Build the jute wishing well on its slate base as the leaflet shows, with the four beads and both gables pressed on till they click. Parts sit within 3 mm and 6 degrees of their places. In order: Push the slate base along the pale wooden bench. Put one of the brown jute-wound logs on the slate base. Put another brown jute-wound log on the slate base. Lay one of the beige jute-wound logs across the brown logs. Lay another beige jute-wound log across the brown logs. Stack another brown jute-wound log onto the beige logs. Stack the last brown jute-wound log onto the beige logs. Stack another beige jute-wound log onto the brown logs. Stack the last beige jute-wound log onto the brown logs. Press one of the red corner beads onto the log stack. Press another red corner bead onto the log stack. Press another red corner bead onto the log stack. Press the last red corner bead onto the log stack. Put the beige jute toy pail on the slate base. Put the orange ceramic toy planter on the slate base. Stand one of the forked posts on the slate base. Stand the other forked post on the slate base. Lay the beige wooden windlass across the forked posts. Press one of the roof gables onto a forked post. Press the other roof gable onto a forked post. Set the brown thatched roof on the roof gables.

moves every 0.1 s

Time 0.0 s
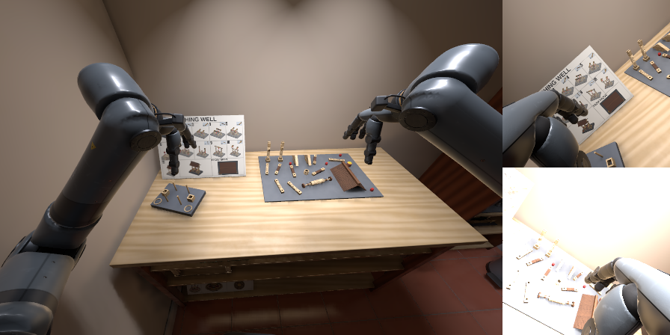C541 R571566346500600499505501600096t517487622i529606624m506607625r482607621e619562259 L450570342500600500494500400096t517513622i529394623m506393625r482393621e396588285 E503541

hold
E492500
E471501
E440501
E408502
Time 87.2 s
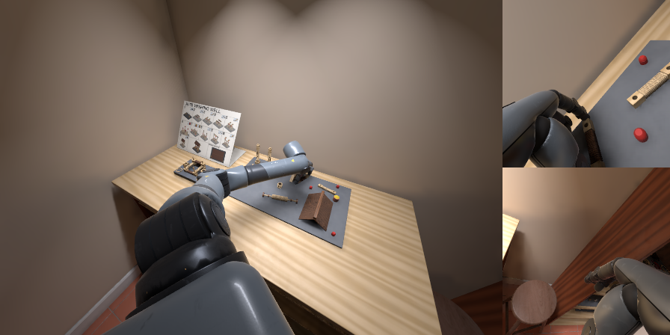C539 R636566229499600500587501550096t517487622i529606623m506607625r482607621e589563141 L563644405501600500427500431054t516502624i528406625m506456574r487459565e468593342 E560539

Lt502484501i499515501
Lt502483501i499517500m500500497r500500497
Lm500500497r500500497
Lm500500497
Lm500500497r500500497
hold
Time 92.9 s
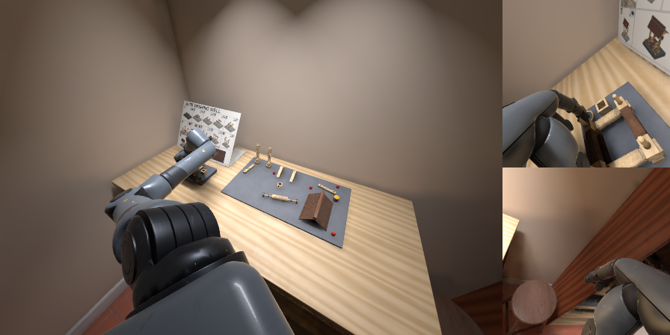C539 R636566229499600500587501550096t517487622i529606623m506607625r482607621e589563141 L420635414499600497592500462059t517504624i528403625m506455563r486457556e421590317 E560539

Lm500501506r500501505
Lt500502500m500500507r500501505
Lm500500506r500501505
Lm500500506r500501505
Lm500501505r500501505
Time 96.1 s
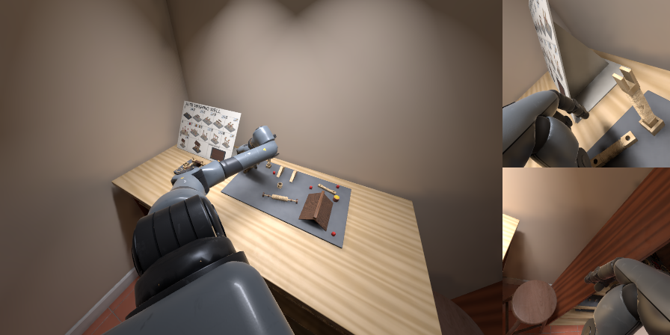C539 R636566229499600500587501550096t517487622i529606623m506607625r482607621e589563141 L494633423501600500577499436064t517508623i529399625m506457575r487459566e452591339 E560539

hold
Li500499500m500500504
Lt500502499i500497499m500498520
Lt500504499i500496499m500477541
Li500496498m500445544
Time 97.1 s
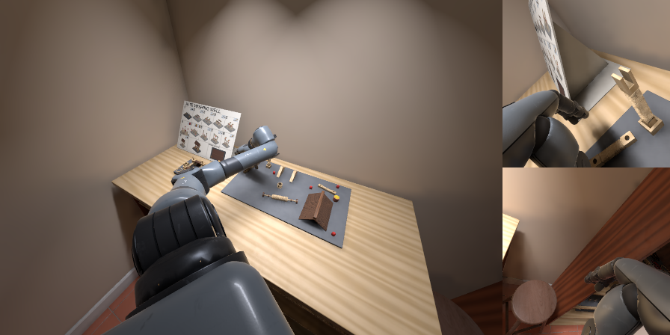C539 R636566229499600500587501550096t517487622i529606623m506607625r482607621e589563141 L494633423501600500577499436096t517513622i529398625m506394625r487459566e452591339 E560539

L500502500t500498501i500499500m500501500
L500505499501501500500t500494502i500505500m500507500
L500506499t500489502i499510500m500512500
L499505500500500500500t500487501i499511500m500512500
L499504500t500488500i499509499m500512500
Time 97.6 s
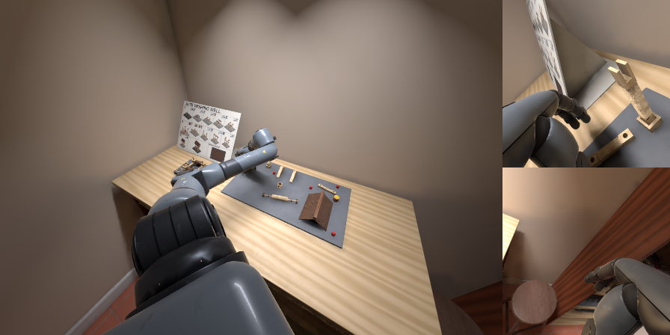C539 R636566229499600500587501550096t517487622i529606623m506607625r482607621e589563141 L494635423501600500576500435080t517502624i528408625m506404625r487459566e451592339 E560539

L500505500t500491500i499510500m500512500
L500506500t500490500i499511500m500512500
L500506500t500488500i499512500m500512500
L500509499i499511500m500512500
L500513499t500491500i499511500m500512500
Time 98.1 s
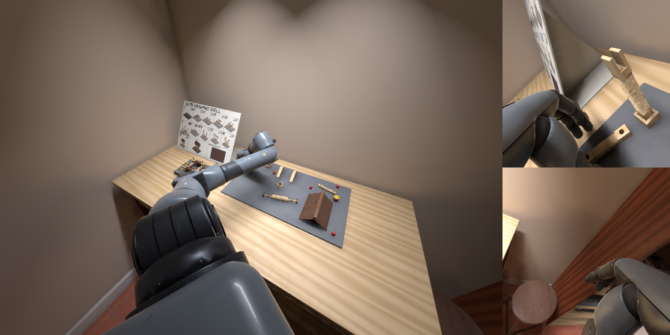C539 R636566229499600500587501550096t517487622i529606623m506607625r482607621e589563141 L494640423501600500576500435044t517485624i526426625m506425625r487459566e452593338 E560539

L499515500t500491500i499506500m500505500
L499513500t500491500i500504500m500505500
L500507500t500497499i500504499m500503499
Lt500499500i500501500m500503500
Lt500499500i500501500m500501500
Lt500493499i500503499m500502499r500500499
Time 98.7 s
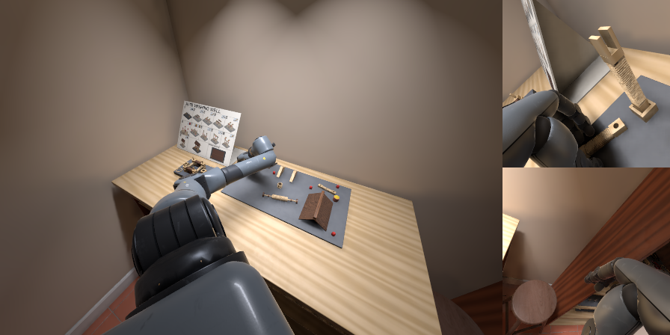C539 R636566229499600500587501550096t517487622i529606623m506607625r482607621e589563141 L494644423501600500576500435030t517478624i525432625m506432625r487459566e453594337 E560539

Lt501487497i499507498m500505498r500500497
Lt501483496i499509498m500508498
Lt501486496m500507498r500500497
Lt499507502i500496501m500500501r500500503
Lt500504502i500498501r500500503
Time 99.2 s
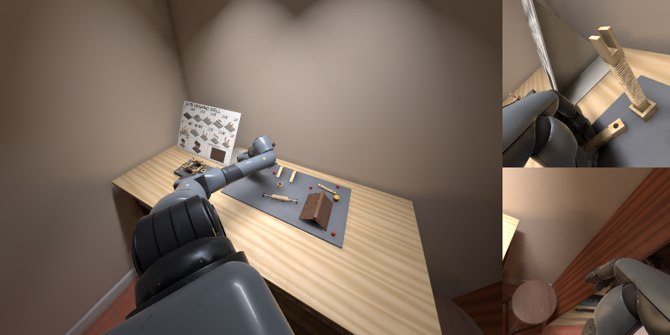C539 R636566229499600500587501550096t517487622i529606623m506607625r482607621e589563141 L494644423501600500576500435012t517466621i525438623m506437623r487459563e453594337 E560539

Lt501496500i500502500m500502500r500500501
Lt502485496i499508498m500507498r500500497
Lt501485495i499508498m500508498
Lt501487496i499508498m500507498r500500497
Lr500500497
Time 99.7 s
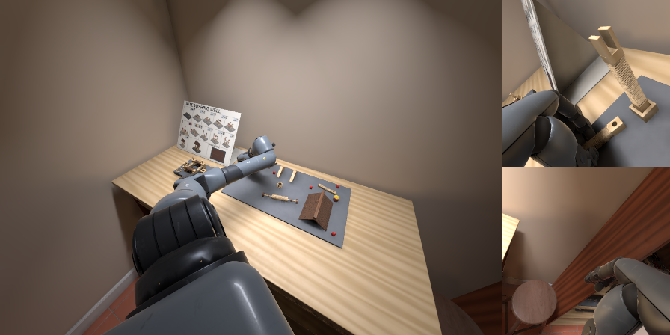C539 R636566229499600500587501550096t517487622i529606623m506607625r482607621e589563141 L494644423501600500576500435009t518464622i525439624m506439624r487459563e452594337 E560539

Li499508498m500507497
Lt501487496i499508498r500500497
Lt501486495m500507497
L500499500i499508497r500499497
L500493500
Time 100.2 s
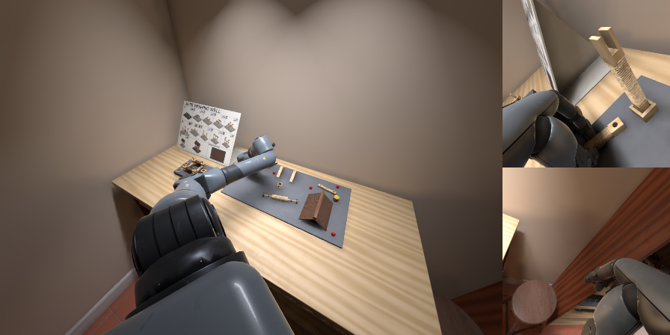C539 R636566229499600500587501550096t517487622i529606623m506607625r482607621e589563141 L494644423501600500576500435009t517465622i525439624m506439624r487459559e453594337 E560539

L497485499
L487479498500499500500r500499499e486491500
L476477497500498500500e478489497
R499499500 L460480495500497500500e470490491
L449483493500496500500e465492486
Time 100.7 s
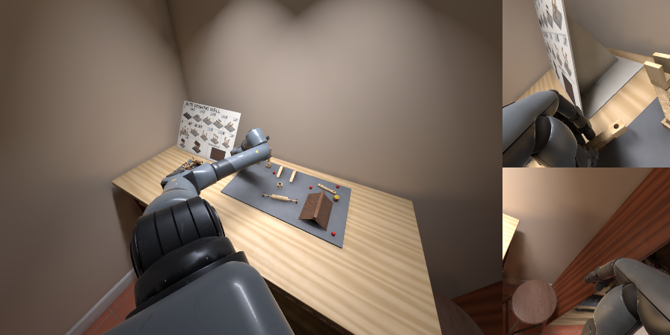C539 R636566229499600500587501550096t517487622i529606623m506607625r482607621e589563141 L486635422501600501578500437009t517465622i525439624m506439624r487458557e443590336 E560539

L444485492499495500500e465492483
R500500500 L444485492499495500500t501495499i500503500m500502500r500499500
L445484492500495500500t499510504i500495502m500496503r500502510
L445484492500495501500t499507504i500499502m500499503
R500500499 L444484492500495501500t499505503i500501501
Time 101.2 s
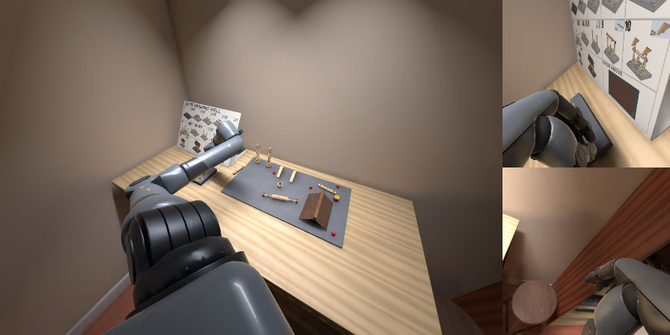C539 R636566229499600500587501550096t517487622i529606623m506607625r482607621e590563141 L453625418501600500583499445002t517461622i525442624m506443623r487460564e426587325 E560539

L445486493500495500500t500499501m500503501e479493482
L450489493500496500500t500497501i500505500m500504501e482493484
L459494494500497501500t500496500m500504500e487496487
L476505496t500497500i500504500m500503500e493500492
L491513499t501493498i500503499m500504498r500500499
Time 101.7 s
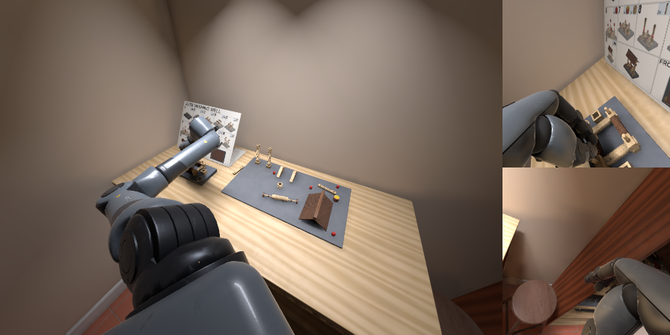C539 R636566229499600500587501550096t517487622i529606623m506607625r482607621e590563141 L430622415501600500587499450000t517459624i524446625m506448625r487460567e418585317 E560539

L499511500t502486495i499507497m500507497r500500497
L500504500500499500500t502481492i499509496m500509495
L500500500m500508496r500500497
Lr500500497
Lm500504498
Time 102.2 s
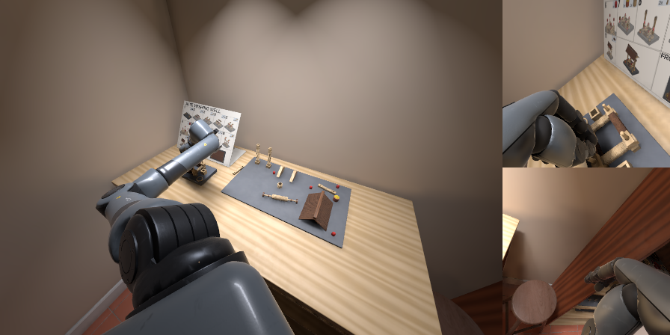C539 R636566229499600500587501550096t517487622i529606623m506607625r482607621e589563141 L429625415501600500587499451000t516456623i524447624m506450624r487460563e418586317 E560539

Lt502492497i500500501
Lt500513503i501482504m500512483r500500501
R500500501 L499500500t499529504i503468503m500513465r500500502
Lt497551500i505453498m500506456r500500504
Lt499537499i504464496m500496467r500500504
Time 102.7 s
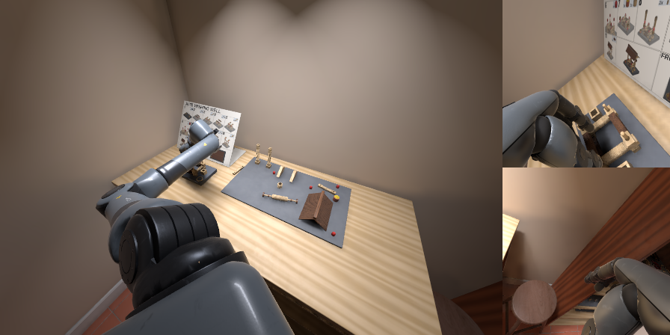C539 R636566229499600500587501550096t517487622i529606623m506607625r482607621e590563141 L429625415501600500587499451026t516482627i527416628m506463590r487460564e418586317 E560539

Lt501529496i502479495
Lt502515497
hold
R500500499 L501500500
hold
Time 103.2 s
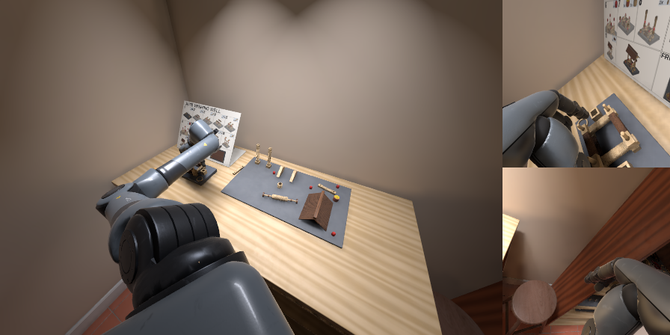C539 R636566229499600500587501550096t517487622i529606623m506607625r482607621e590563141 L429625415501600500587499451068t517512622i529399625m506457575r487460566e418586317 E560539

hold
hold
hold
L503490500500503501500t500497501i500499500
L507481502499506501500
L515482504499513502500
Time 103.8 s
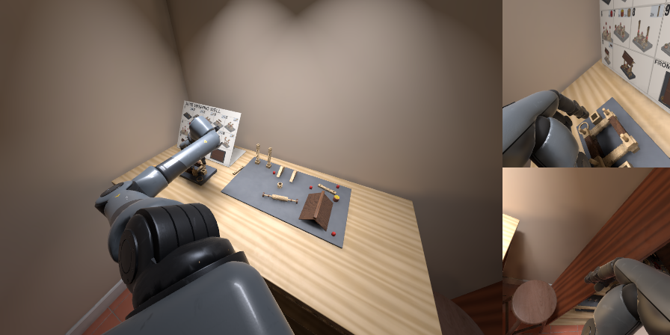C539 R636566229499600500587501550096t517487622i529606623m506607625r482607621e590563141 L431620416500600500584500445066t517510623i529398625m506457575r487460566e418585317 E560539

L524488506499521504500
L529493508499526505500e496490501
L532495509499528504500e497489503
L533496509499529504500e498490503
L533496509499529504500e499491504
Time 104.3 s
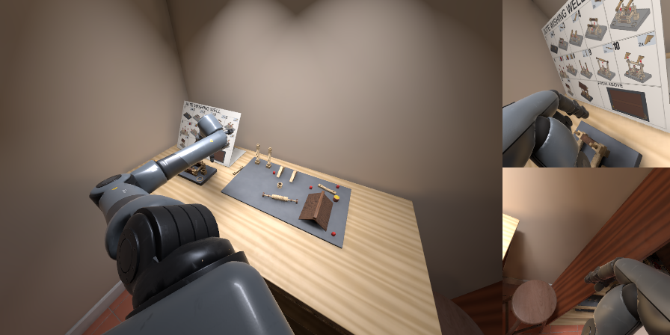C539 R636566229499600500587501550096t517487622i529606623m506607625r482607621e589563141 L447616420491600501546505411066t517510623i529398625m506457575r487460566e416580319 E560539

L534496508499528504500
L534496507499528505500
L534496507499529504500
L533496506499529504500
L533497506499529504500e504487510
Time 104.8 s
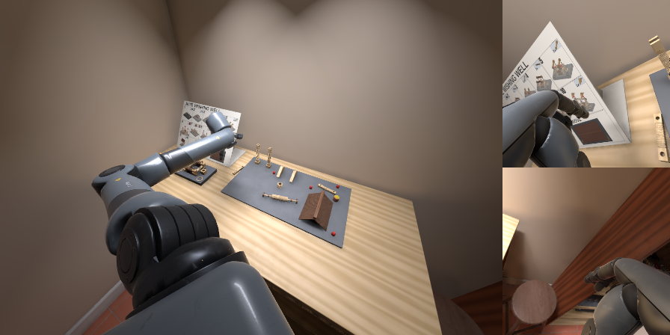C539 R636566229499600500587501550096t517487622i529606623m506607625r482607621e589563141 L465614424483598506493505400066t517510623i529398625m506457575r487460566e418575323 E560539

L533499506498529504500
L532508506498528504500
L531520506499527504500
L521535505499518503500
L509545503500509501500
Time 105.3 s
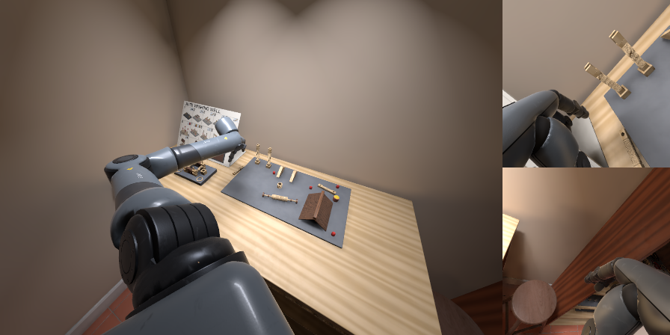C539 R636567229499600500587501550096t517487622i529606623m506607625r482607621e589563141 L480625427479597511451500413066t517509623i529398625m506457575r487460566e422571329 E560539

L502540501
L499527499
R500500500 L499514499
R500500499 L500505499
hold
